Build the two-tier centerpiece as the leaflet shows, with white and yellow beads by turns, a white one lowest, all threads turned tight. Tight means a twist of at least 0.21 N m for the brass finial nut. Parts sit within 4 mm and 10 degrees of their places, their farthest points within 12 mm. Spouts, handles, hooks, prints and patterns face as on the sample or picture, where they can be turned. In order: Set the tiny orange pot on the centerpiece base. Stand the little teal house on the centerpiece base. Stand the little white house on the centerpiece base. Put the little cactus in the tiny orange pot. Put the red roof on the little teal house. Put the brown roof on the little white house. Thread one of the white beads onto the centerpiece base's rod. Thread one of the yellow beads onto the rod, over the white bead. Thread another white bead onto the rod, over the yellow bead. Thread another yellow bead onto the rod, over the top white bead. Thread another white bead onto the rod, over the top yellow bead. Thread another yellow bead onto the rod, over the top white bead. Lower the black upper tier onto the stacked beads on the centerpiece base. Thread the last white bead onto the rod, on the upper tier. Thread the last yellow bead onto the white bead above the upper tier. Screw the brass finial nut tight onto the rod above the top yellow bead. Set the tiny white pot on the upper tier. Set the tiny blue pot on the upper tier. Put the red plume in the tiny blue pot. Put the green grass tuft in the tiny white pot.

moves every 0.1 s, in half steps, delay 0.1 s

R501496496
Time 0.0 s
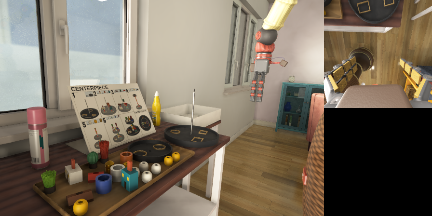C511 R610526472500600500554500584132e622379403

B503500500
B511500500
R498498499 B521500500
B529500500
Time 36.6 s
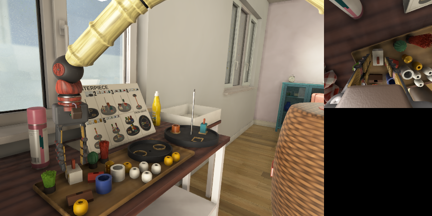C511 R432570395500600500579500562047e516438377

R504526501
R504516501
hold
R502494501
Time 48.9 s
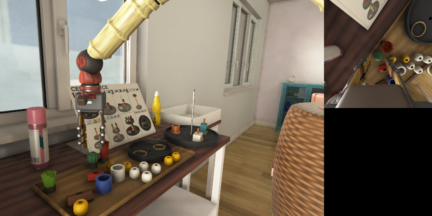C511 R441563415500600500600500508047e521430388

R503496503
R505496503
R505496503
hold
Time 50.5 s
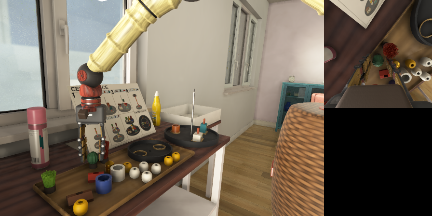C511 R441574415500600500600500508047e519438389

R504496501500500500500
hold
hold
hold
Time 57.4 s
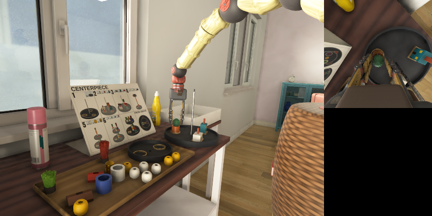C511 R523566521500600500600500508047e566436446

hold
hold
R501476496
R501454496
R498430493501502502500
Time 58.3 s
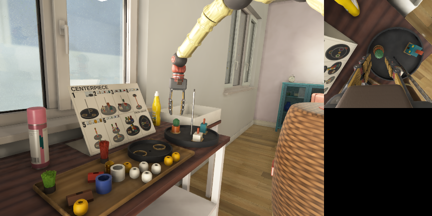C511 R521550518500600500600500505047e567424441

R449478406498528499500
R448492401498530499500
R447500403498530499500
R447502403498530499500
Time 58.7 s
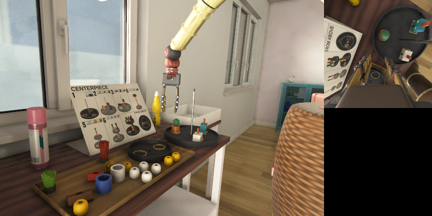C511 R510545500500600501599500485047e562414430

R447506403498530499500
R447504403500530500500
R446504401500528500500
R448506401499528502500
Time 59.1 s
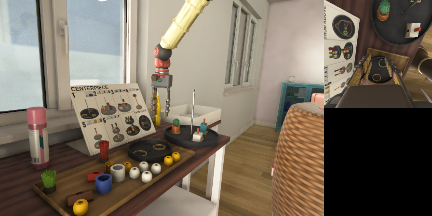C511 R498547480500600501593500463047e555411420

R447504403499530502500
R449506404498530499500
R447504405498530499500
R447506403498530501500
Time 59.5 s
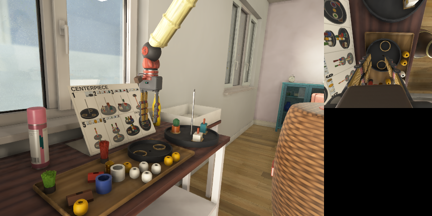C511 R486549459500600501583500444047e548409410

R447506403499530502500
R447506403499530502500
R447504405499530502500
R449504406498528499500
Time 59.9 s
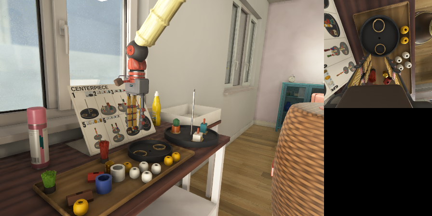C511 R476550441500600501571500429047e541409400

R449506406498528499500
R449508406499530502500
R450512408499530502500
R450520408499528502500
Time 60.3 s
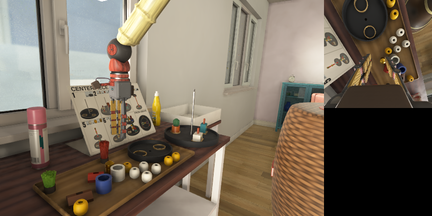C511 R462553418501600501551500414047e534412389

R453532413498528501500
R462552426498524501500
R471564445499518502500
R485562469
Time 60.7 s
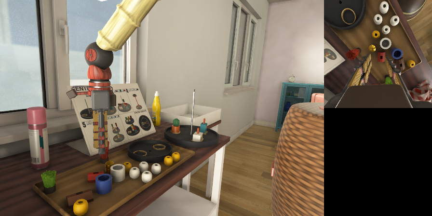C511 R451560400501600500533500406047e526419380

R496548491
R504524501
hold
hold
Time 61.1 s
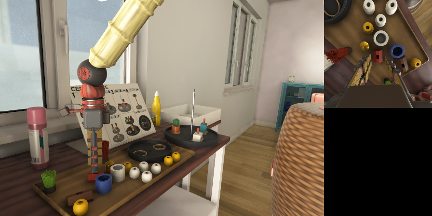C511 R449572396500600500530500404047e522427379

R502496501
R502498501500502500500
hold
R501502502
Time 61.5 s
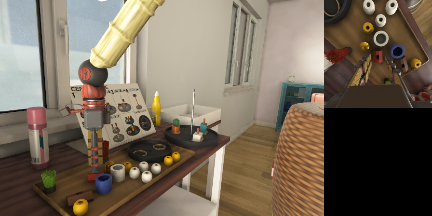C511 R449571396500600500529500404047e522427379

R503512503
R503522503
R504528501
R504528501
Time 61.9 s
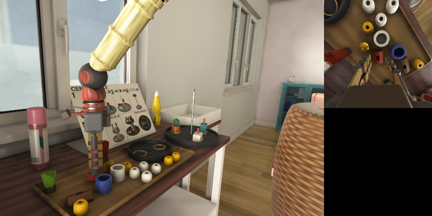C511 R449574396500600500529500404047e521429379

R504524501
R504516501
hold
hold
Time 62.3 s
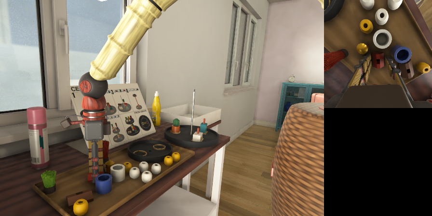C511 R449580397500600500529500404047e520434379

R502494501500500500488
hold
hold
R504498499
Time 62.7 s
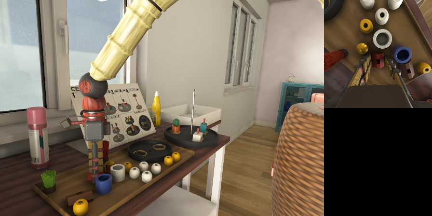C511 R449580397500600500529500404047e520434379

hold
hold
hold
hold
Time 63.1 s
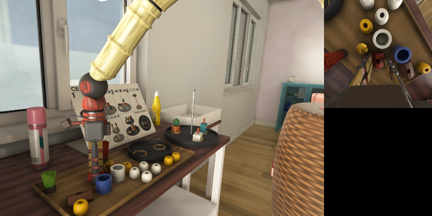C511 R449580397500600500529500404037e520434379

hold
hold
R503496503
hold
R503496503
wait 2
R502476501
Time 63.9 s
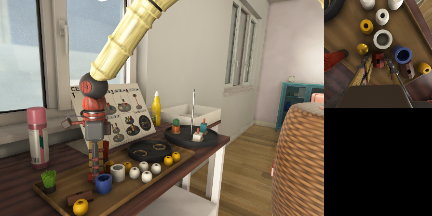C511 R449580397500600500529500404037e520434380

R503452503
R510422515499496502500
R525408531498494499500
R535406555498492499500
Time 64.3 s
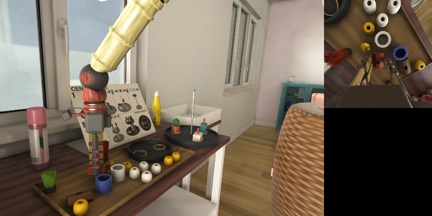C511 R450572398500600500530500405037e523427380

R543418572500488500500
R551432582500486500500
R552438584501486498500
R555444587501486498500
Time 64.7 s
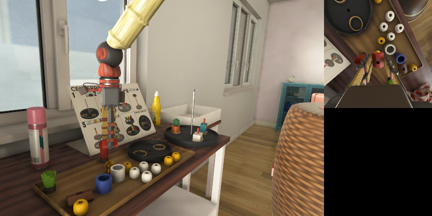C511 R459555412499600500537500407037e532413386

R555448589501484498500
R559452590501484498500
R556450592500484500500
R559450590500484500500
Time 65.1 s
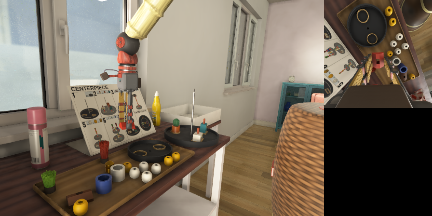C511 R470545430500600500547500412037e541405394

R559450588501484498500
R562452587501486498500
R562450585502486501500
R565450584502484501500
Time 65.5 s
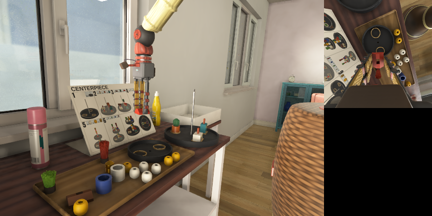C511 R481536447500600499556500417037e551399402

R567450582501484498500
R569450581501484498500
R569452581501484498500
R572452577501484498500
